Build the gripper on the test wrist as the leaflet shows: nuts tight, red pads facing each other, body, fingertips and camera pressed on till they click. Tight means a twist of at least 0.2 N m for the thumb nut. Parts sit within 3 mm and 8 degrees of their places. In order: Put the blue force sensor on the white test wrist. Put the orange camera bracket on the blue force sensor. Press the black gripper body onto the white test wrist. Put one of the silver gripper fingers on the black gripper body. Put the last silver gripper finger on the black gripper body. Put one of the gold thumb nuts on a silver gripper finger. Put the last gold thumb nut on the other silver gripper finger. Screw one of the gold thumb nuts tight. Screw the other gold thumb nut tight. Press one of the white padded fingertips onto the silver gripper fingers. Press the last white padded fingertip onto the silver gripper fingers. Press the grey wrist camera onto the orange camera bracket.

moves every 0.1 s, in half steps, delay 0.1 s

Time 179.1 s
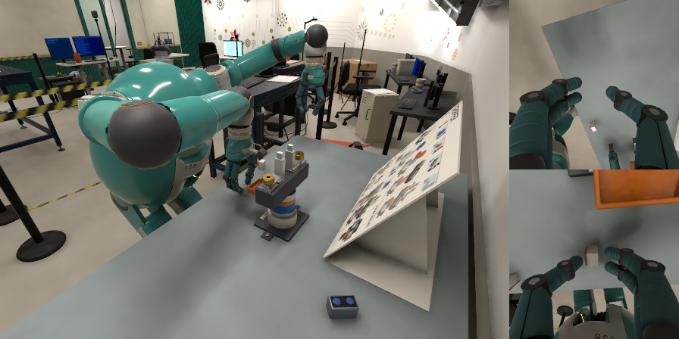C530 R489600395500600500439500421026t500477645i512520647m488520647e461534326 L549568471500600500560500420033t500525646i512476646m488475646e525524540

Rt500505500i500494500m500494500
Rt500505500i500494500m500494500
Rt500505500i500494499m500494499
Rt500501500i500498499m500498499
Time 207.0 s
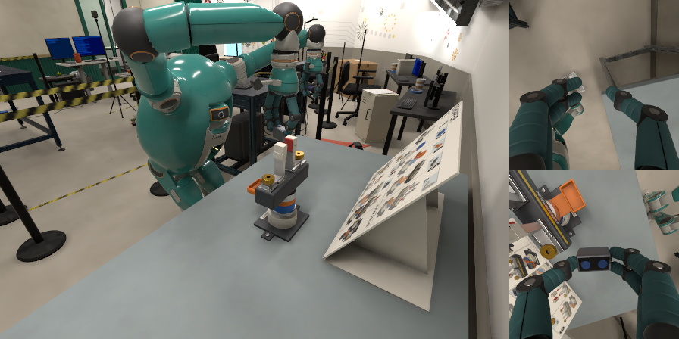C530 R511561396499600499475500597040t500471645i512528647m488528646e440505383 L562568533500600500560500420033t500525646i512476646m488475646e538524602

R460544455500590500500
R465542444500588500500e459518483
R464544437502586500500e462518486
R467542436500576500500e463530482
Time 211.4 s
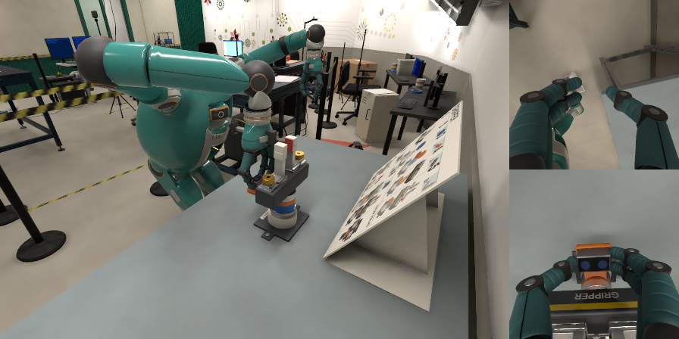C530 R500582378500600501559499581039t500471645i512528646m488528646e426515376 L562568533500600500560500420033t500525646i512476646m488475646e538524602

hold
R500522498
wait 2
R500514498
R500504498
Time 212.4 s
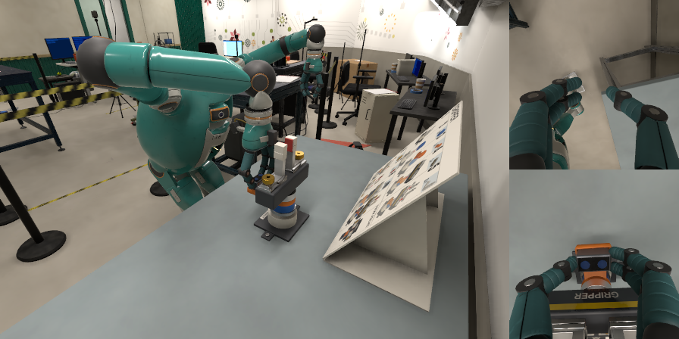C530 R500582378500600501559499581039t500471645i512528646m488528646e426516376 L562568533500600500560500420033t500525646i512476646m488475646e538524602

hold
R500500500
R500504500t500525491i500480494m500481494
Rt500509498i500493499m500493499
Rt500499500i500501500m500501500
Rt500498500i500502500m500502500
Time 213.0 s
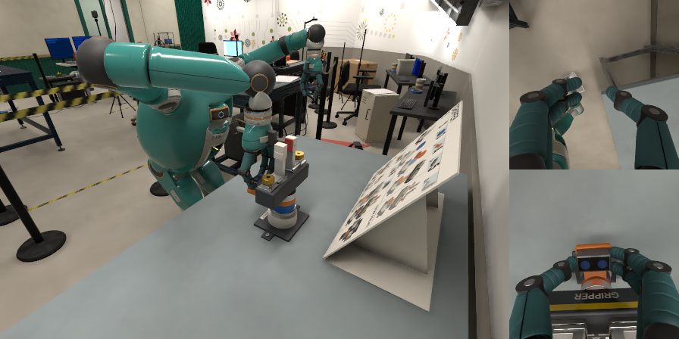C530 R500582378500600501559499581043t500469645i512529647m488529646e426516376 L562568533500600500560500420033t500525646i512476646m488475646e538524602

Rt500497500i500503500m500503500
Rt500497500i500504500m500504500
R500502500t500495500i500505500m500504500
Rt500497500
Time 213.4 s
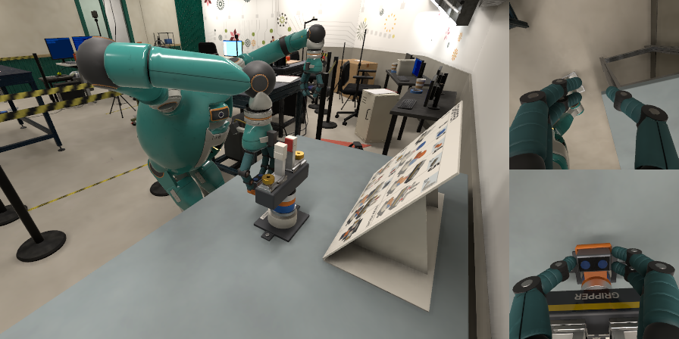C530 R500582377500600501559499581051t500465645i512534647m488533646e426516376 L562568533500600500560500420033t500525646i512476646m488475646e538524602

Rm500502500
Ri500501500
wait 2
R498480501
R493458504500498500500
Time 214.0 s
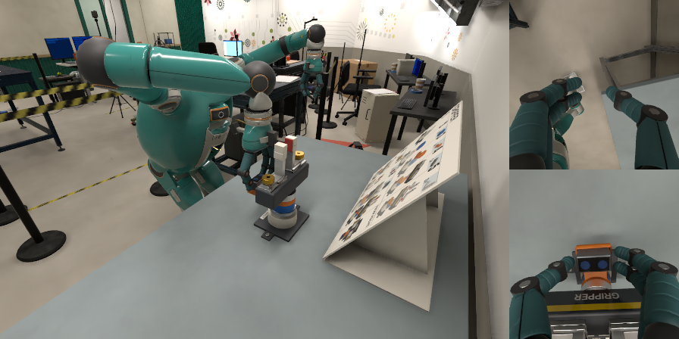C530 R500581378500600501559499581053t500464645i512535646m488534646e426515376 L562568533500600500560500420033t500525646i512476646m488475646e538524602

R474436514500486500500
R454424526500474500500
R447426530498472500500
R452436527498474500500
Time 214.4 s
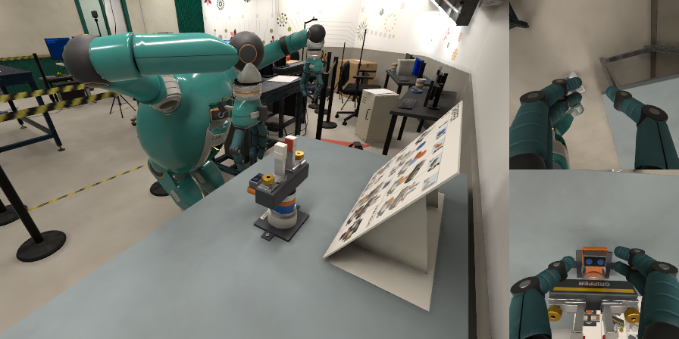C530 R492566382501600500546500589053t500464645i512535646m488534646e418515377 L562568533500600500560500420033t500525646i512476646m488475646e538524602

R462452521500480502500
R474466514501488502500
R488482507
hold
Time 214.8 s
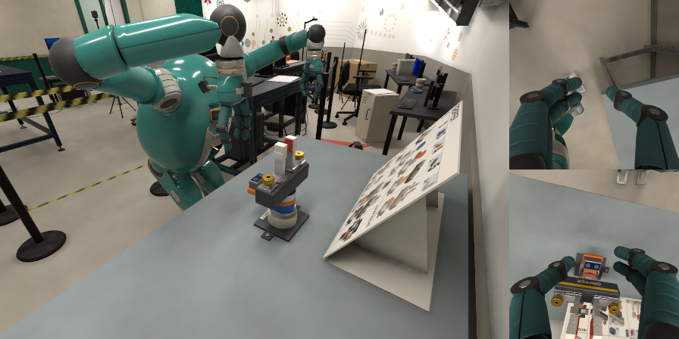C530 R486558385500600500537500593053t500464645i512535646m488534646e413515377 L562568533500600500560500420033t500525646i512476646m488475646e538524602

hold
R500502500
hold
hold
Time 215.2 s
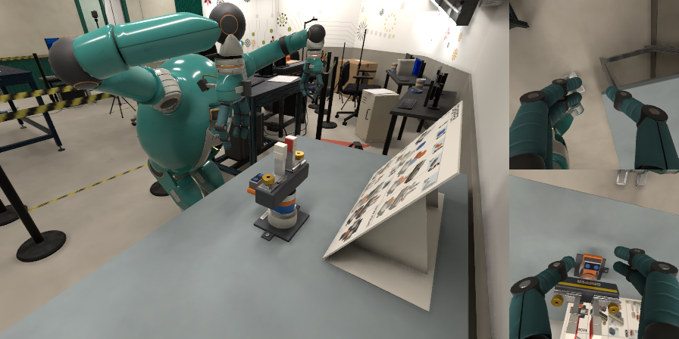C530 R486558386500600500537500593053t500464645i512535646m488534646e413515377 L562568533500600500560500420033t500525646i512476646m488475646e538524602

hold
hold
hold
hold
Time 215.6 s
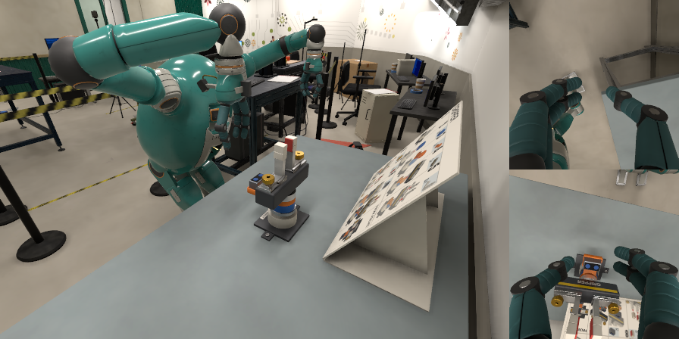C530 R486558385500600500537500593053t500464645i512535646m488534646e413515377 L562568533500600500560500420033t500525646i512476646m488475646e538524602

done
